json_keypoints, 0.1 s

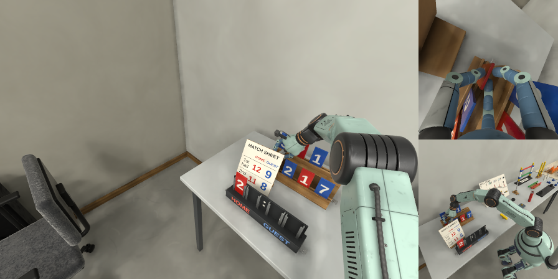R 637 -268 109, 46 26 -85, 51 -86 1, 16, tips 0 -15 146, 15 9 146, -14 8 147. Base. Camera 67 190 667, 79 -18 -58, -23 -97 0
{"arm": {"points": [582.5, -299.7, 210.8, 628.4, -252.6, 108.8, 646.6, -283.7, 109.0], "thumb": [0.0, -14.8, 146.5], "index": [14.8, 9.0, 146.4], "middle": [-13.5, 8.2, 146.8]}, "base": [0.0, 0.0, 0.000]}

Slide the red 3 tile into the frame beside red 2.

{"arm": {"points": [582.6, -299.6, 207.8, 630.6, -256.4, 105.8, 644.3, -279.9, 106.0], "thumb": [0.0, -9.8, 146.5], "index": [10.8, 6.0, 146.4], "middle": [-10.0, 5.7, 146.7]}}
